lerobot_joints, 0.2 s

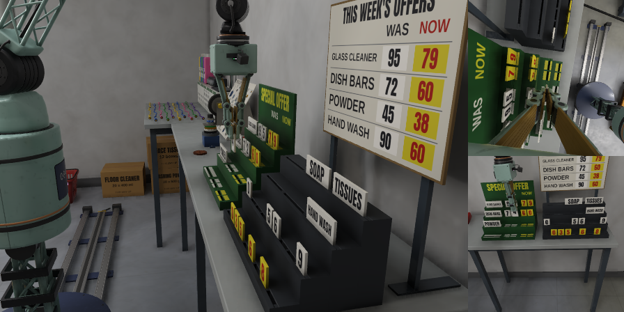R joints 20 31 115 -2 34 -108, 665 -239 1026, 0 -2 -100, -100 1 0, 4. Torso joints 166. Camera 430 -1290 1245, 21 94 -26, 98 -22 0
{"j1.pos": 20.1, "j2.pos": 31.1, "j3.pos": 114.6, "j4.pos": -1.9, "j5.pos": 34.0, "j6.pos": -107.9, "grip.pos": 2, "t1.pos": 165.8}

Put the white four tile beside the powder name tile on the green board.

{"j1.pos": 16.9, "j2.pos": 31.3, "j3.pos": 116.4, "j4.pos": 0.0, "j5.pos": 32.5, "j6.pos": -106.3, "grip.pos": 0, "t1.pos": 165.8}
